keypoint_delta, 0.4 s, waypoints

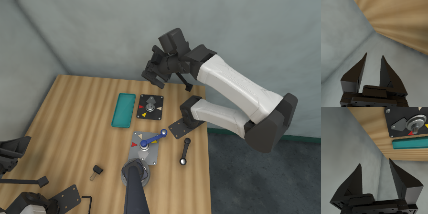R -15 500 432, -62 66 43, -34 27 -90, 75. L -436 495 148, -17 30 94, -75 58 -32, 40. Camera 628, 0 87 49, 100 0 0

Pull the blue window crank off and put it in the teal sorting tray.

L529484543569523504586539474
